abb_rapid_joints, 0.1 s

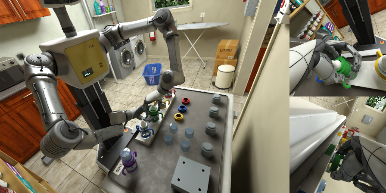R joints 60 35 -117 104 -61 -51 52, 497 51 51, 91 28 -29, -29 96 0, 50, tips 13 18 134, 25 84 135, 7 84 135, -10 84 131. L joints 96 37 -128 88 -18 51 54, 505 52 118, 0 -2 -100, 81 59 -1, 45, tips 14 -21 134, 25 -82 135, 6 -81 135, -12 -77 132. Torso joints 824. Base. Camera 860 -409 658, -53 60 -60, 81 56 -16
T_ROB_R: MoveAbsJ [60.5,34.7,-116.9,103.8,-61.3,-50.5,51.6], vmax, fine, tool0;
T_ROB_R: g_MoveTo 50.0;
T_ROB_R: Set_thumb [13.2,17.6,133.9];
T_ROB_R: Set_index [24.9,83.6,135.5];
T_ROB_R: Set_middle [6.8,84.1,135.1];
T_ROB_R: Set_ring [-10.2,84.3,130.9];
T_ROB_L: MoveAbsJ [96.5,36.8,-128.0,88.3,-18.1,50.7,54.1], vmax, fine, tool0;
T_ROB_L: g_MoveTo 45.0;
T_ROB_L: Set_thumb [13.7,-20.7,133.8];
T_ROB_L: Set_index [24.7,-82.4,135.4];
T_ROB_L: Set_middle [6.3,-81.3,135.0];
T_ROB_L: Set_ring [-11.7,-76.7,131.6];
Set_torso [824.4];
Set_base [0.0,0.0,0.0];

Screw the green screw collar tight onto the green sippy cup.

T_ROB_R: MoveAbsJ [60.6,34.7,-116.9,103.8,-61.4,-50.3,51.8], vmax, fine, tool0;
T_ROB_R: g_MoveTo 35.3;
T_ROB_R: Set_thumb [13.2,53.7,123.9];
T_ROB_R: Set_index [23.7,64.0,131.5];
T_ROB_R: Set_middle [6.6,71.5,132.2];
T_ROB_R: Set_ring [-10.9,78.9,130.6];
T_ROB_L: MoveAbsJ [98.0,28.9,-127.7,79.9,-26.6,66.9,38.5], vmax, fine, tool0;
T_ROB_L: g_MoveTo 30.1;
T_ROB_L: Set_thumb [15.3,-45.2,128.5];
T_ROB_L: Set_index [23.9,-66.4,132.4];
T_ROB_L: Set_middle [6.3,-73.5,132.9];
T_ROB_L: Set_ring [-11.7,-76.6,131.7];
